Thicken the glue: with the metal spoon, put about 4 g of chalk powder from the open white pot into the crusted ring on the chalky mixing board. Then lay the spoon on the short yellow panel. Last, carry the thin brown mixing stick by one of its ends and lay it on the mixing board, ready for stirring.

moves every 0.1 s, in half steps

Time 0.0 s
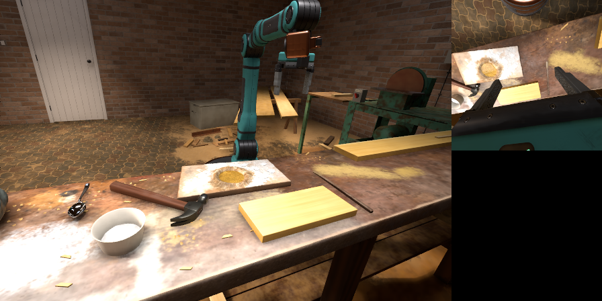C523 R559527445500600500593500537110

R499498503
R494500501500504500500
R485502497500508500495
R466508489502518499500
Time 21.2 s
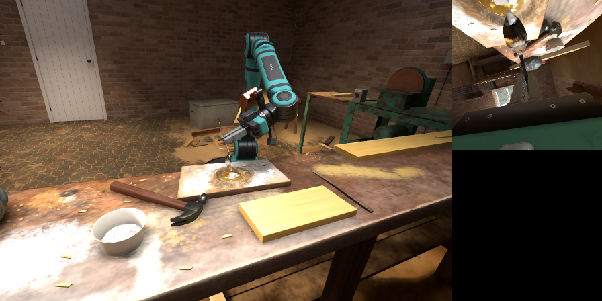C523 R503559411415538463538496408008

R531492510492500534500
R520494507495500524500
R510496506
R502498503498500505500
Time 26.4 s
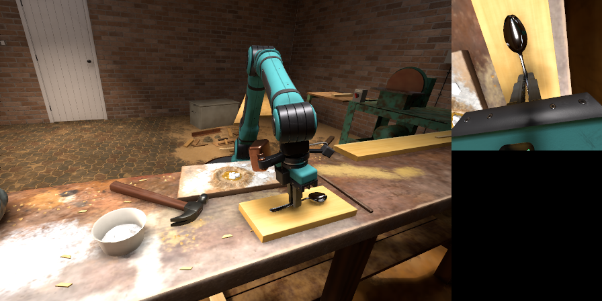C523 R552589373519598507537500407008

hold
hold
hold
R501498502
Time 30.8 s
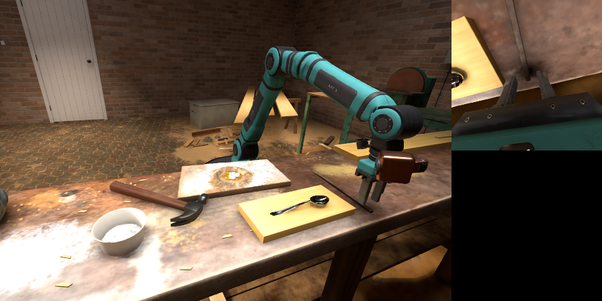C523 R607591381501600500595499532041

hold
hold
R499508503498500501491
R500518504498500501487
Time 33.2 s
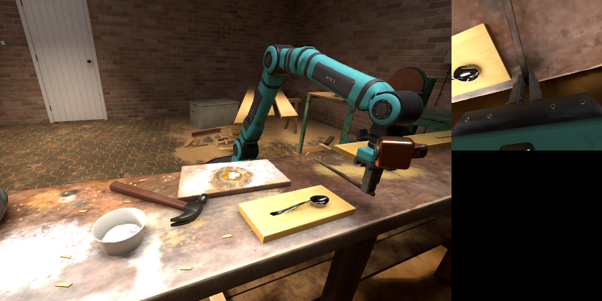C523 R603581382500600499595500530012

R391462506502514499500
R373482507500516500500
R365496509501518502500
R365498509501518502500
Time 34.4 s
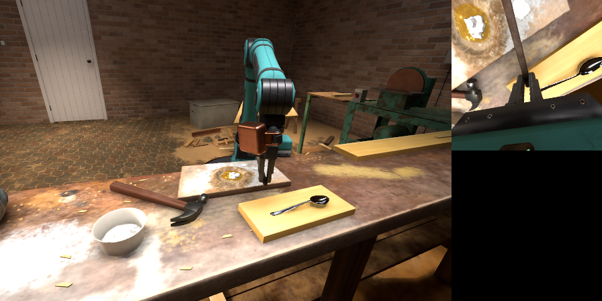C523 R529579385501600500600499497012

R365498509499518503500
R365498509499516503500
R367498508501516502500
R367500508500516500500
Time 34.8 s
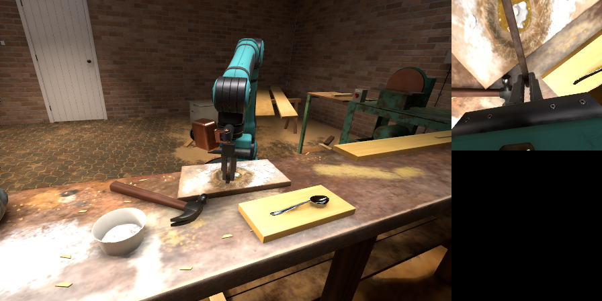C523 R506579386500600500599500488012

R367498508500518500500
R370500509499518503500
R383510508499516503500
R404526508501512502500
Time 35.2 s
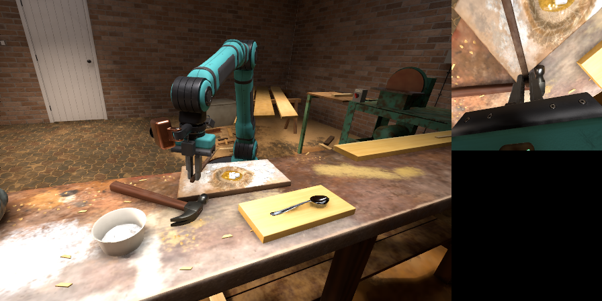C523 R480580388501600500597499476012

R437542506
R467548502501504502500
R489546501
R499536503
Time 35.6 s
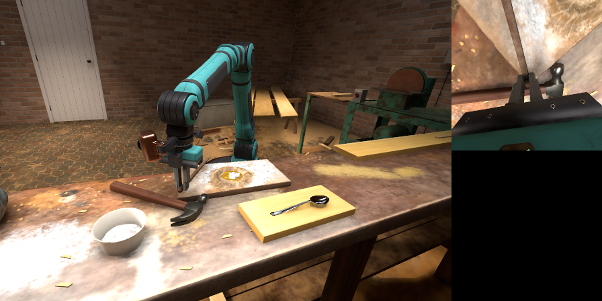C523 R473589388500600500596500473012

R501522502
hold
hold
hold
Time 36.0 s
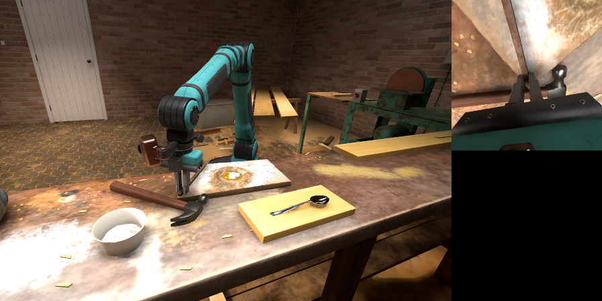C523 R473591388500600500596500473012

R501498502500500500515
hold
hold
hold
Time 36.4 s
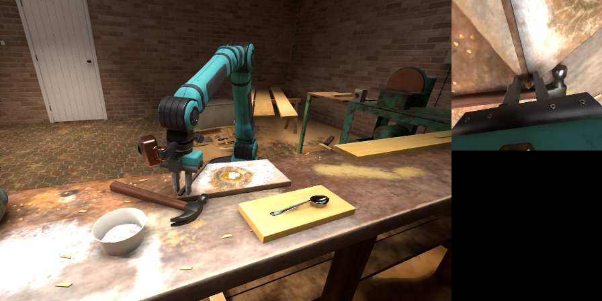C523 R473592388500600501596500473027

hold
R502488503
R502474503
R501456502
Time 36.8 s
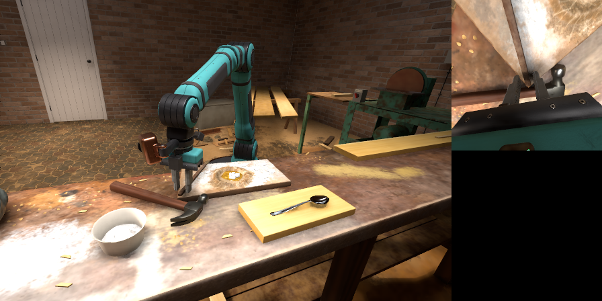C523 R473589388500600500596500473027

R499440503498500501515
R499422503
R502406503500500500517
R501398502
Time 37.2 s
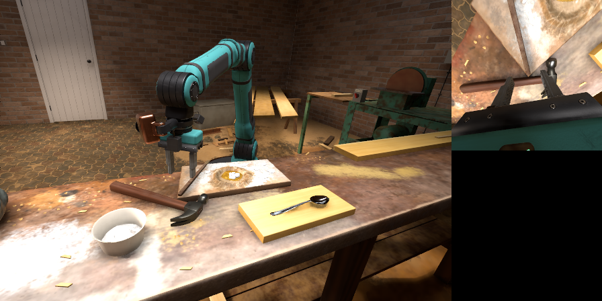C523 R473575388500600500596500473055

R501398502500500500505
R501412502
R501434502
R501464502
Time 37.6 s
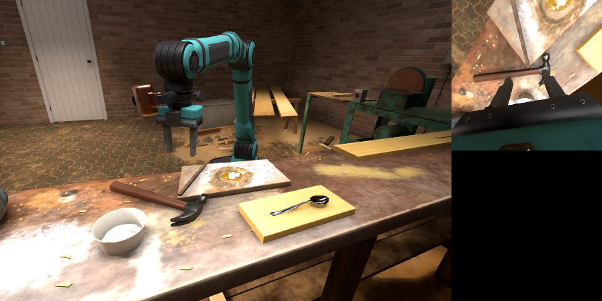C523 R473561388500600500596500473060

R501484502
hold
hold
hold
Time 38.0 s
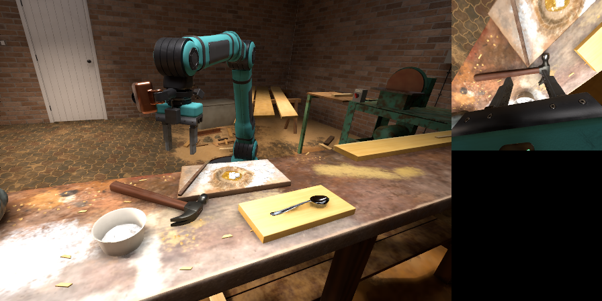C523 R473559388500600500596500473060

hold
hold
hold
hold
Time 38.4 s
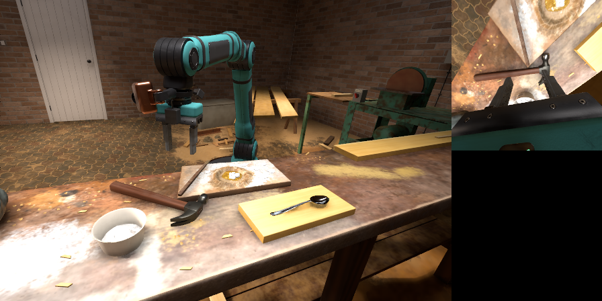C523 R473559388500600500596500473060

hold
hold
hold
hold
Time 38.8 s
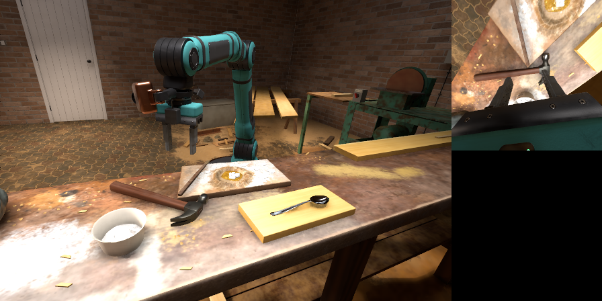C523 R473559388500600500596500473060

hold
hold
hold
hold
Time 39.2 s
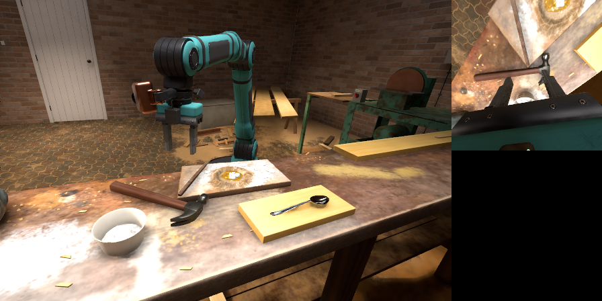C523 R473559388500600500596500473060

hold
hold
hold
hold
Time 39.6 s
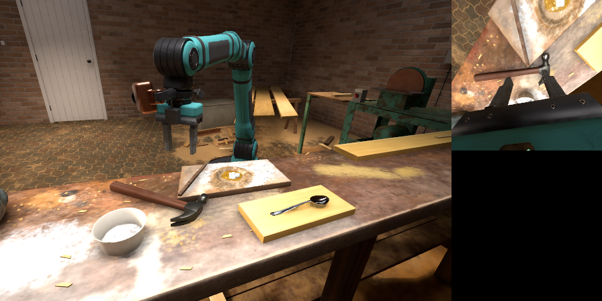C523 R473559388500600500596500473060

hold
hold
hold
hold
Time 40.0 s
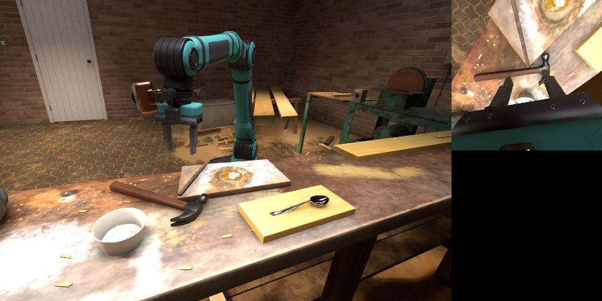C523 R473559388500600500596500473060

done
